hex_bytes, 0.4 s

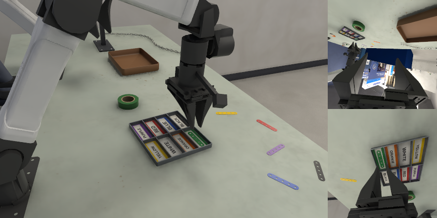R 89 358 516, -1 100 1, -89 -1 -46, 19. L -195 247 869, 72 63 -29, 33 5 94, 75. Camera 1210, 2 53 85, 100 -3 0

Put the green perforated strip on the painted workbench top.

7F97CD88F81E8267E9BE8800800800800800800000
